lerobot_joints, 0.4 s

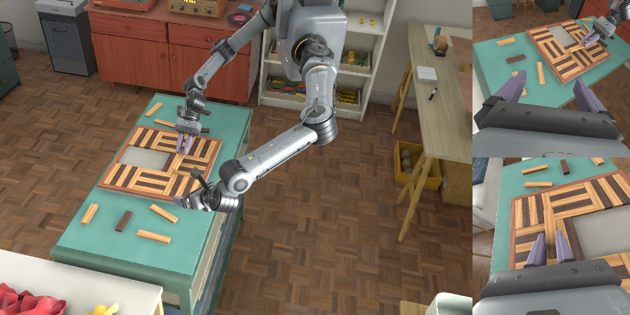R joints 46 9 -70 81 -33 -26 -128, 513 190 86, 33 70 -63, 91 -42 0, 22. L joints 94 80 -114 66 -45 59 -146, 500 548 215, 41 -71 -57, -87 -50 0, 94. Torso joints 467. Base. Camera 533 1510 1234, -13 -73 -67, -99 15 4
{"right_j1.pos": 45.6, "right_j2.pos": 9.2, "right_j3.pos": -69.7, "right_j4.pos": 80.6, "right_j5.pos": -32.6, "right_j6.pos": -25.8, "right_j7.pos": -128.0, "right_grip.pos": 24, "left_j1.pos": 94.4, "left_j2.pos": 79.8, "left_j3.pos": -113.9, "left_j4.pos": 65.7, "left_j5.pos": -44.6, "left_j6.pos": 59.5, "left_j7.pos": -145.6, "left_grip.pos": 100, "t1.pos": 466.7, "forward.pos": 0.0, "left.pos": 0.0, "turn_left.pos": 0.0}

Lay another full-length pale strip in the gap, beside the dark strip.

{"right_j1.pos": 49.5, "right_j2.pos": 11.5, "right_j3.pos": -67.3, "right_j4.pos": 71.2, "right_j5.pos": -38.7, "right_j6.pos": -14.8, "right_j7.pos": -132.2, "right_grip.pos": 17, "left_j1.pos": 94.6, "left_j2.pos": 79.9, "left_j3.pos": -114.0, "left_j4.pos": 65.8, "left_j5.pos": -44.9, "left_j6.pos": 59.4, "left_j7.pos": -145.8, "left_grip.pos": 100, "t1.pos": 465.7, "forward.pos": 0.2, "left.pos": -0.1, "turn_left.pos": 0.0}
